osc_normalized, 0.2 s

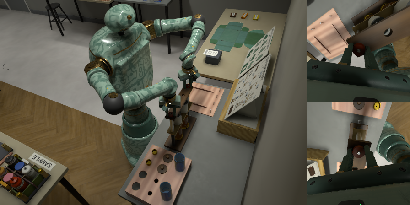R 423 -130 330, 0 0 -100, -88 -48 0, 28. L 395 119 327, 0 0 -100, -58 -82 0, 28. Base. Camera 866 -772 1234, -46 53 -72, 82 56 -11

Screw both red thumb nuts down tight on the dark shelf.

[0.000, 0.000, 0.000, -0.001, 0.000, -0.715, 1.00, 0.002, -0.001, -0.001, 0.000, 0.000, -0.717, 1.00, 0.000, 0.000, 0.000]
